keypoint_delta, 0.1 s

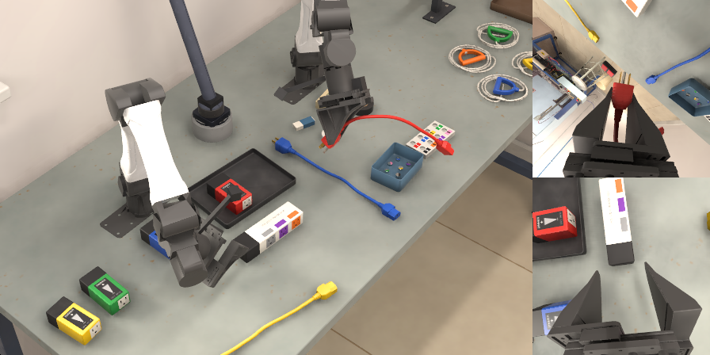R -91 1320 1215, 43 81 40, 72 -3 -70, 72. L 120 1187 1380, 21 78 -59, 41 47 78, 27. Camera 1387, -1 68 73, 100 2 0

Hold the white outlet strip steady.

R500507502503497503500499500 L500500500496496493504505508
